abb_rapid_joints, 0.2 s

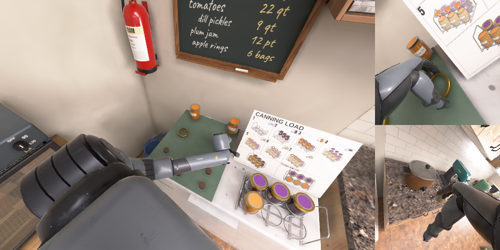R joints 75 134 -76 115 -90 57 -140, 429 -500 443, 2 -1 -100, 82 -57 2, 96, tips 17 -13 122, 29 106 123, 6 107 125, -18 107 121. L joints 13 21 -35 83 -6 -57 54, 585 178 24, 0 1 -100, -99 -17 0, 75, tips 17 -1 124, 28 -92 125, 6 -93 125, -13 -40 67. Torso joints 838. Base. Camera 110 50 740, 51 43 -75, 65 -76 0
T_ROB_R: MoveAbsJ [75.1,134.3,-76.1,114.9,-90.2,57.0,-139.6], vmax, fine, tool0;
T_ROB_R: g_MoveTo 96.0;
T_ROB_R: Set_thumb [16.8,-12.7,121.9];
T_ROB_R: Set_index [29.1,106.0,123.5];
T_ROB_R: Set_middle [5.6,107.0,124.6];
T_ROB_R: Set_ring [-18.0,106.8,121.1];
T_ROB_L: MoveAbsJ [12.5,20.6,-35.1,82.6,-5.6,-56.8,54.0], vmax, fine, tool0;
T_ROB_L: g_MoveTo 75.3;
T_ROB_L: Set_thumb [17.0,-0.9,123.6];
T_ROB_L: Set_index [27.7,-92.4,124.7];
T_ROB_L: Set_middle [5.6,-92.9,124.6];
T_ROB_L: Set_ring [-13.1,-40.1,66.6];
Set_torso [837.8];
Set_base [0.0,0.0,0.0];

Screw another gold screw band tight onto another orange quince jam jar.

T_ROB_L: MoveAbsJ [12.7,20.8,-35.0,82.6,-4.5,-56.7,53.2], vmax, fine, tool0;
T_ROB_L: g_MoveTo 66.7;
T_ROB_L: Set_thumb [17.0,-5.8,123.6];
T_ROB_L: Set_index [27.8,-87.5,124.7];
T_ROB_L: Set_middle [5.6,-88.0,124.6];
T_ROB_L: Set_ring [-13.3,-40.0,66.2];
